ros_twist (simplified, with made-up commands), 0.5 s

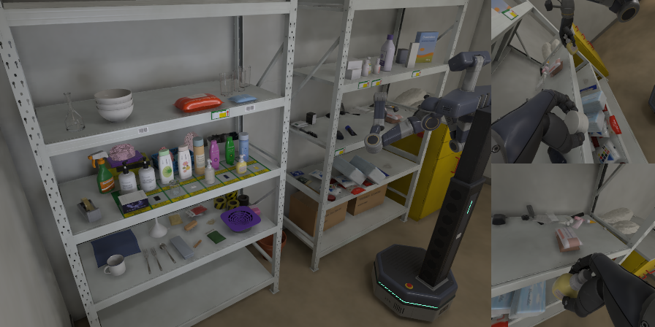R 428 -280 111, 29 36 -89, 77 -64 -1, 37, tips 14 20 124, 24 72 125, 6 73 126, -10 43 56, -22 42 51. L 416 150 163, 17 5 -98, -28 96 0, 36, tips 16 -20 124, 24 -72 125, 6 -71 125, -10 -43 56, -22 -42 51. Base. Camera -832 1923 942, 75 -47 -47, -53 -85 0

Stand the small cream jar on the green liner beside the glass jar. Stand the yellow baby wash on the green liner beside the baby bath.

right_twist: {linear: {x: 0.000, y: 0.001, z: 0.000}, angular: {x: 0.00, y: 0.00, z: 0.00}}
right_gripper: {position: 0.023}
right_thumb: {thumb_x: 0.000, thumb_y: 0.000, thumb_z: 0.000}
right_index: {index_x: 0.000, index_y: 0.000, index_z: 0.000}
right_middle: {middle_x: 0.000, middle_y: 0.000, middle_z: 0.000}
right_ring: {ring_x: 0.000, ring_y: 0.000, ring_z: 0.000}
right_little: {little_x: 0.000, little_y: 0.000, little_z: 0.000}
left_twist: {linear: {x: 0.000, y: 0.001, z: 0.000}, angular: {x: 0.00, y: 0.00, z: 0.00}}
left_gripper: {position: 0.022}
left_thumb: {thumb_x: 0.000, thumb_y: 0.000, thumb_z: 0.000}
left_index: {index_x: 0.000, index_y: 0.000, index_z: 0.000}
left_middle: {middle_x: 0.000, middle_y: 0.000, middle_z: 0.000}
left_ring: {ring_x: 0.000, ring_y: 0.000, ring_z: 0.000}
left_little: {little_x: 0.000, little_y: 0.000, little_z: 0.000}
cmd_vel: {linear: {x: 0.000, y: 0.083}, angular: {z: 0.000}}
